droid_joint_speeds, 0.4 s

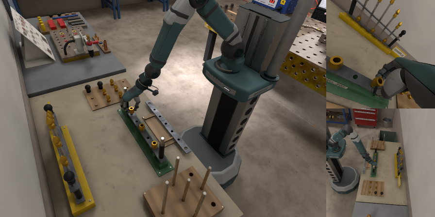R joints 16 38 121 -16 0, 561 -126 89, 0 0 -100, 96 -27 0, 22, tips 15 27 125, 24 65 125, 6 63 125. Torso joints 628. Base. Camera 881 586 837, -43 -59 -69, -83 55 5

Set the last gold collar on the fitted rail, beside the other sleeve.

[0.00, 0.04, -0.02, 0.00, -0.03, 0.92, 0.000, 0.000, 0.000, 0.000, 0.000, 0.000, 0.000, 0.000, 0.000, 0.000, 0.000, 0.000, 0.000]
